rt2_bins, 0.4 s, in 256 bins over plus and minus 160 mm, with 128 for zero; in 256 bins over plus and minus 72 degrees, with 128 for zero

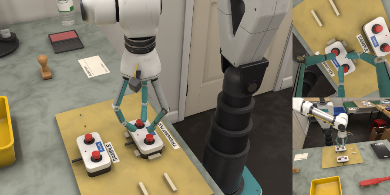R 387 190 84, 0 0 -100, 59 -81 0, 30, tips 0 -22 200, 18 11 200, -19 11 200. Camera 541 722 587, -23 -76 -61, -95 30 -1

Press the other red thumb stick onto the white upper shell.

0 128 128 119 128 127 128 211 128 128 128 128 128 128 128 128 128
